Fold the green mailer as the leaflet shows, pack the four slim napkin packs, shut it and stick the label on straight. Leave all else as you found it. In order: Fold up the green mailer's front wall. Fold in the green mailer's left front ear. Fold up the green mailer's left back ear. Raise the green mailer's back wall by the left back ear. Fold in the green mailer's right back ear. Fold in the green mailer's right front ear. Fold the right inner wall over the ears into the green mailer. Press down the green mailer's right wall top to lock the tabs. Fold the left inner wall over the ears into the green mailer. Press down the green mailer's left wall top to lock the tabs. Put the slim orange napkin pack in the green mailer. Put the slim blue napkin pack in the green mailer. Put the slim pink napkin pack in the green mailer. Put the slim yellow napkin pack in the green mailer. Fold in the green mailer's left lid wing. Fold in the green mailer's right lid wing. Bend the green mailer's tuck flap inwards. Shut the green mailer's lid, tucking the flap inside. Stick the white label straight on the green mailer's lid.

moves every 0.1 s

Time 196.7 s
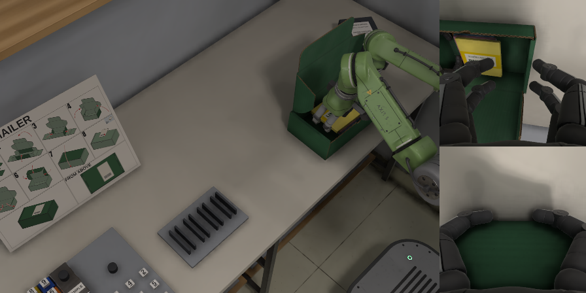C553 R612809526499600500569501427048t519468631i518532631m482531630r482467631e673744478 L576772480497597523426513435052t519534646i518466646m482466646r482534647e619731403

R509514496m500504505 L482524489481501498500
R509509497 L481532489480501498500
R508497497500500497500m500506505 L487540494486501498500
R508482496500501497500m500507504 L494544499
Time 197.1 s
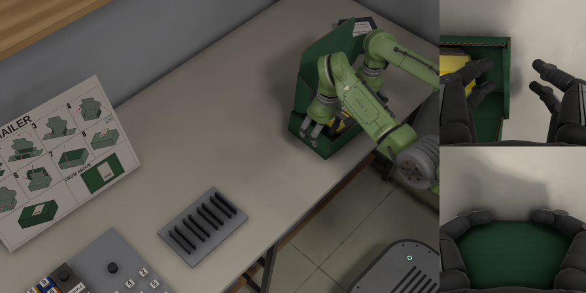C553 R614807525502600499569498427048t519468631i518532631m482533634r482466632e673743478 L569787476501600500425501434052t519534646i518466646m482466646r482534647e613729412

R504463496501502499500m500507503r500501502 L499543500499500501500
R502449497501503500500m500500498r500502499 L501538498
R502445500500508500500m500497496r500502498 L502530498
R501446505498514499500 L501523499
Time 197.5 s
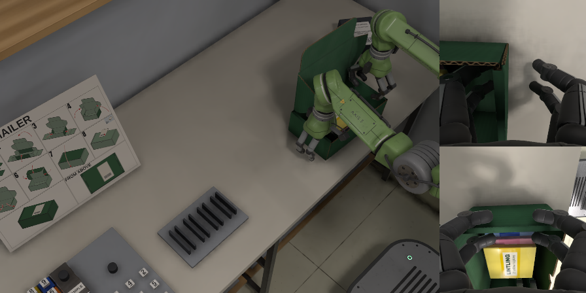C553 R614787525501600500562499422048t519468631i518532631m482533632r482468631e674738477 L570801476501600500425500434052t519534646i518466646m482466646r482534647e613735413

R501452511496521499500m500498498 L500512500
R501459515494528499500 L500505500
R503463517494531500500
R504464517494532500500
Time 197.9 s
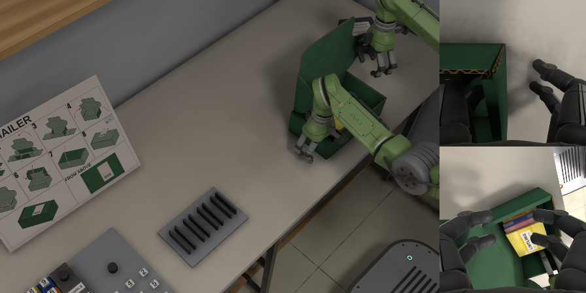C553 R615770531500600492527492404048t519468631i518532631m482532631r482468631e671726484 L569804477500600500425500434052t519534646i518466646m482466646r482534647e613736413

R503465516495531500500 L502499499
R503467514495529500500
R502472511496524500500
R502479509497518500500
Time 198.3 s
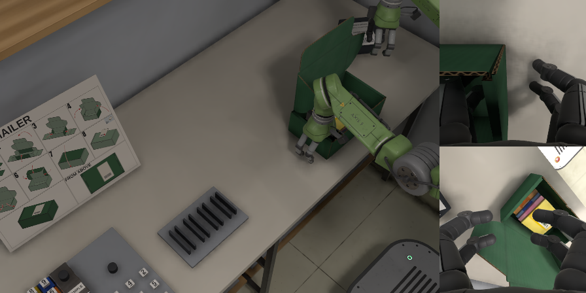C553 R615758537495599486488486402048t519468631i518532631m482532631r482468631e670713490 L569804476500600500425500434052t519534646i518466646m482466646r482534647e613736412

R502488505498510500500
hold
hold
hold
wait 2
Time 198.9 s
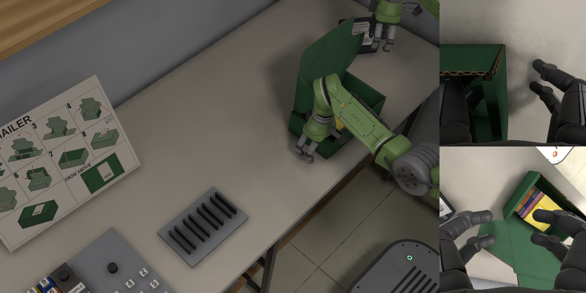C553 R616756538495599485483484403048t519468631i518532631m482532631r482468631e670710491 L569804476500600500425500434052t519534646i518466646m482466646r482534647e613736412

L501499498
L501499497
hold
R502499498
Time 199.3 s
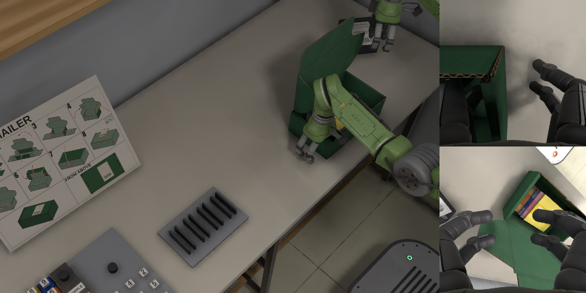C553 R616756538495599485483484403048t519468631i518532631m482532631r482468631e670710491 L570804476500600500425500434052t519534646i518466646m482466646r482534647e613737412

hold
hold
R499499501 L503499500501499500500t500495500i500505500m500505500r500495499
R496498504 L506499501503498500500
